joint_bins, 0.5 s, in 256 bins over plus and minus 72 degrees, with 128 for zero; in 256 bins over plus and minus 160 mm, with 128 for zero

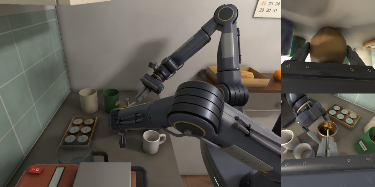R joints 76 11 51 125 60 26 52, 451 -271 149, 68 45 -58, 62 -78 11, 7. L joints -19 66 12 74 32 33 -93, 520 -215 50, 0 -76 -65, 100 0 0, 90. Torso joints 558. Camera 479 435 563, -5 -88 -48, -100 3 3

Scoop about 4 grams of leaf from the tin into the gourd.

94 121 109 120 64 122 175 1 128 128 128 128 128 128 128 191 128
